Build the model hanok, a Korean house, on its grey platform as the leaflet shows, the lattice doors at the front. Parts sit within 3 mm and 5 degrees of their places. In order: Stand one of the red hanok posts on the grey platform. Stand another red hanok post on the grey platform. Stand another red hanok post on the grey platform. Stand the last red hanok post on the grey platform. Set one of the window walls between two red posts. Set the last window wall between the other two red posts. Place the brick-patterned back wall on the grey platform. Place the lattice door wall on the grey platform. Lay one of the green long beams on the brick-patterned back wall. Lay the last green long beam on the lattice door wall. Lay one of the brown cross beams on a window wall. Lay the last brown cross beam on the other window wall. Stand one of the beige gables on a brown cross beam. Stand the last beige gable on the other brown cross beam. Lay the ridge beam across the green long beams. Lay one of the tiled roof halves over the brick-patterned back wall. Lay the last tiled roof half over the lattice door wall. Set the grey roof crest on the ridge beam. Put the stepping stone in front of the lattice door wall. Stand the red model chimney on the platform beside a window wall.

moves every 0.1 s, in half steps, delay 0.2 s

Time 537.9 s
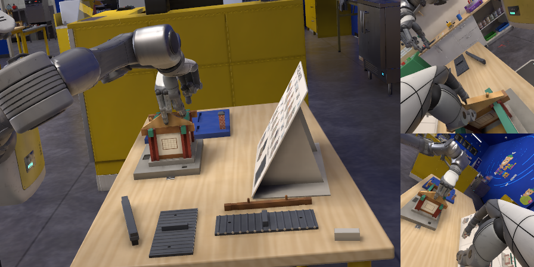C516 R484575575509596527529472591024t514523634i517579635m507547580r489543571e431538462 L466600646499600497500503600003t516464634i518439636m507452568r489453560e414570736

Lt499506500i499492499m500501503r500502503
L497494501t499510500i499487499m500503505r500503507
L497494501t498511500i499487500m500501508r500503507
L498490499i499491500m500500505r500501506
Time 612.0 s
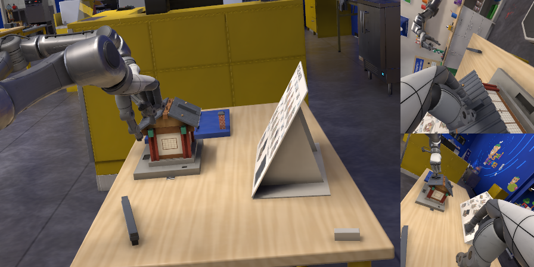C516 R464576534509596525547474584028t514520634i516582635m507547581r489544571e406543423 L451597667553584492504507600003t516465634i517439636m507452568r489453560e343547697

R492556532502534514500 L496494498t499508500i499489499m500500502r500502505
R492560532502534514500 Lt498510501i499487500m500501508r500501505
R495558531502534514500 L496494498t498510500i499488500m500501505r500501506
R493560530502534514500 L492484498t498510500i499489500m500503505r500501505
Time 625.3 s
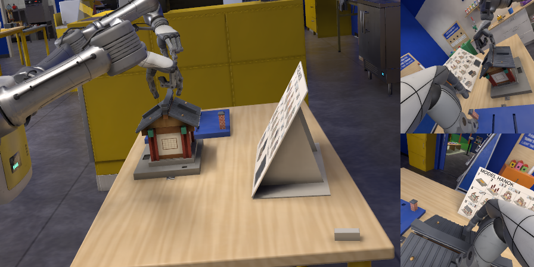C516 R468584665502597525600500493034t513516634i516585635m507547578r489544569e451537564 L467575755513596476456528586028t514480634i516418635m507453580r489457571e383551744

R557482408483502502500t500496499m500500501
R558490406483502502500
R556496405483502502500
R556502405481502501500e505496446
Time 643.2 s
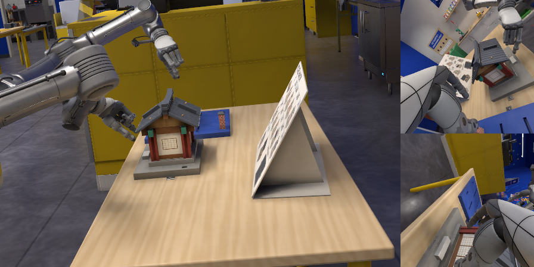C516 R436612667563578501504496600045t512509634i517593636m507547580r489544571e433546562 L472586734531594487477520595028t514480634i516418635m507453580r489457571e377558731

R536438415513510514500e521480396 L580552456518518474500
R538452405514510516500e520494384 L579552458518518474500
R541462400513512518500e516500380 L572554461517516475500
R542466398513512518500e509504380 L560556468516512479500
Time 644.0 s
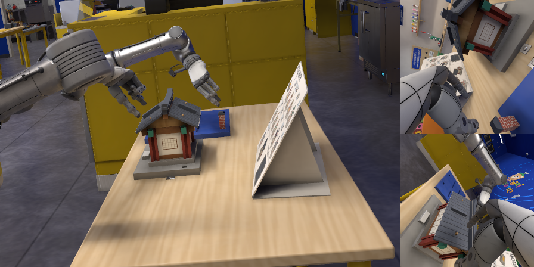C516 R449587635547588509518481596045t512509634i517593636m507547580r489544571e437536519 L504608719558582497504501600028t514480634i516418635m507453580r489457571e396571724

R540470394513512518500
R537470395510512519500
R528470395510514519500
R520470393510514519500
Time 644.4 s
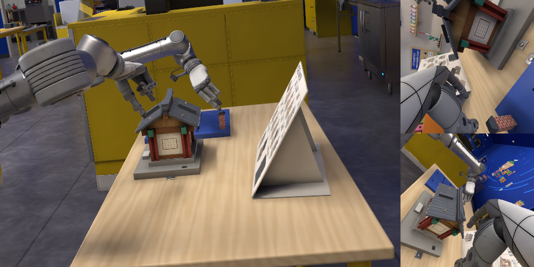C516 R457580613536592515530474592045t512509634i517593636m507547580r489544571e431536493 L504611719559581498504500600028t514480634i516418635m507453580r489457571e395572724

R512470391509512518500e434484411
R506474390509512518500e427482419 L497496496
R502478393509512518500
R502488402507510517500
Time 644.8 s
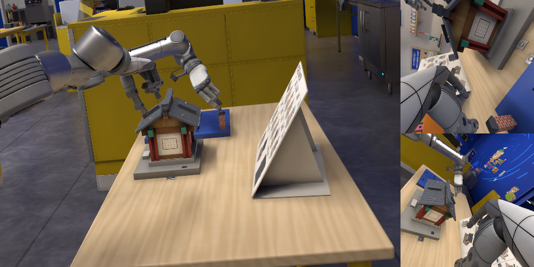C516 R462575590524595519542472586045t512509634i517593636m507547580r489544571e418535472 L504611719559581498504500600028t514480634i516418635m507453580r489457571e395572724

R502508436503506511500
R500524470
R499520493
R499506497499500502500
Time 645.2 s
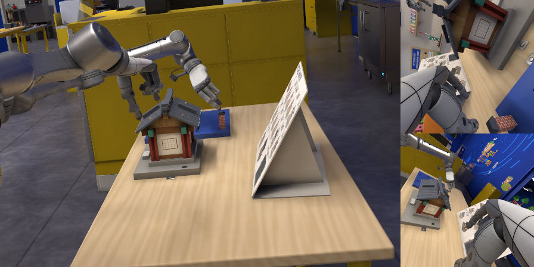C516 R462573571516596524551471581045t512509634i517593636m507547580r489544571e404534458 L504611719559581498504500600028t514480634i516418635m507453580r489457571e395572724

hold
R496498498
hold
hold
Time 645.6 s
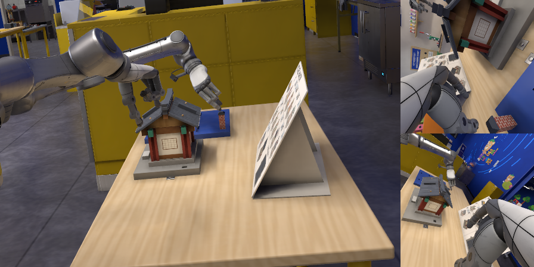C516 R462575570515596523551473581045t512509634i517593636m507547580r489544571e404535457 L504611719559581498504500600028t514480634i516418635m507453580r489457571e395572724

B501505500
B502515500
B504524500
B504524500
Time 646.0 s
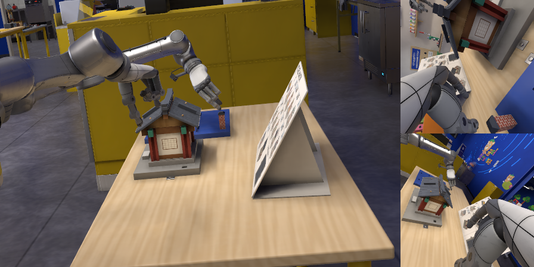C516 R462575571515596524552472581045t512509634i517593636m507547580r489544571e404535458 L505610720559581498504500600028t514480634i516418635m507453580r489457571e395572724

B502513500
hold
hold
hold
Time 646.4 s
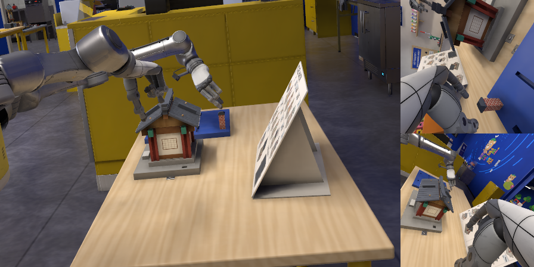C516 R463575581514596522551473581045t512509634i517593636m507547580r489544571e405535467 L506612730559581497504501600028t514480634i516418635m507453580r489457571e397572733

hold
hold
hold
hold
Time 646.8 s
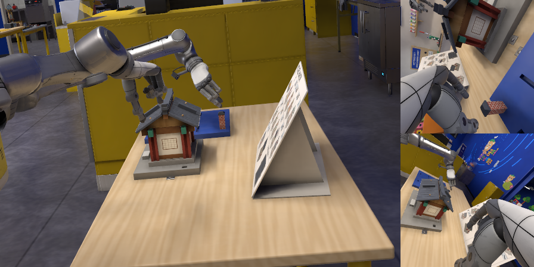C516 R463575579515596523552473581045t512509634i517593636m507547580r489544571e405535466 L506611728559581498504500600028t514480634i516418635m507453580r489457571e396572732

hold
hold
L498510499t500498500i500501500
L500524500t501495500i500504500
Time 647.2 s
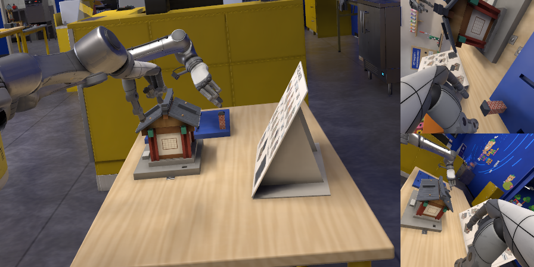C516 R463575579515596523552473581045t512509634i517593636m507547580r489544571e405535466 L505611728559581498504500600028t514480634i516418635m507453580r489457571e396572733

L500542500502500501500
L498552499t501496500i500504500
L496546498t501497500i500504500
L498532499
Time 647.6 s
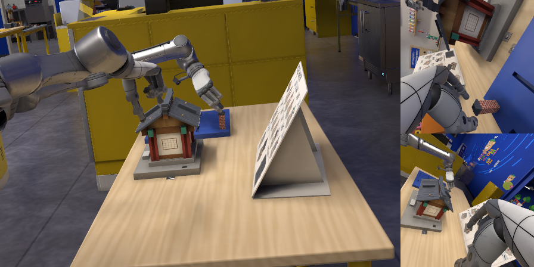C516 R463575579515596523552473581045t512509634i517593636m507547580r489544571e405535466 L506618728558581498504500600022t514476634i516422635m507453580r489457571e397575732

L496516498t501497500i500503500
Li500504500
Lt501497500
Lt501497500i500504500
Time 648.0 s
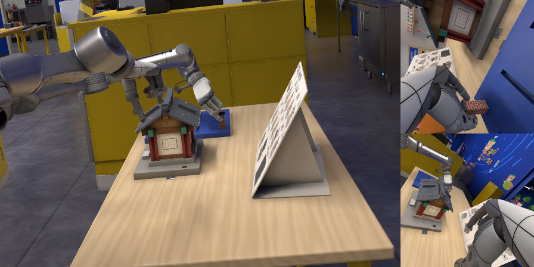C516 R463575579515596523552473581045t512509634i517593636m507547580r489544571e405535466 L506624728558581498504499600017t515473634i517425635m507453580r489457571e397579732

Li500504500
Lt501497500
Lt501497500i500504500
L499494497i500504500
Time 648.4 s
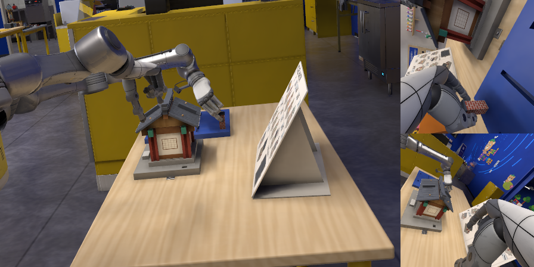C516 R463575579515596523552473581045t512509634i517593636m507547580r489544571e405535466 L506624728558581498504499600011t515469634i517430635m507453580r489457571e397579732

L499488497t500497500i500504500
L498480499t500500501i500502500
L496470498t501490498i502510497m500500498r500500499
L497464496t502479493i504520492m500500496r500500497
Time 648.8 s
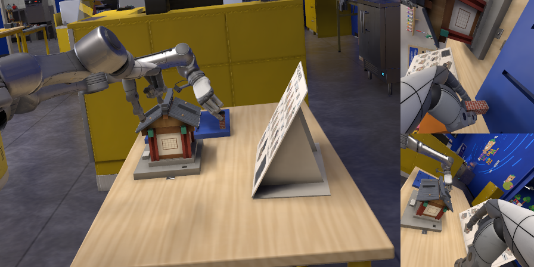C516 R463575579515596523552473581045t512509634i517593636m507547580r489544571e405535466 L506623728558581498504499600008t516467634i517433636m507453580r489457571e397578732

L499464497t503470487i505528487
L498472499t503471488m500500496r500500497e509482496
L498484499t503471488i504529487m500500497r500500497e506490497
Lt503471488m500500497r500500497
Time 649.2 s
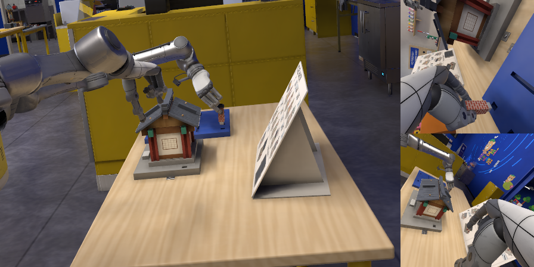C516 R463575579515596523552473581045t512509634i517593636m507547580r489544571e405535466 L506617728558581498504499600004t516465634i518435635m507453577r489457568e397576732

L497498496t503471488m500500497r500500497
Lt503471488m500500497r500499497
L497494496t503471488m500500497r500499497
L496484491500498500500t503471488m500500497r500499497
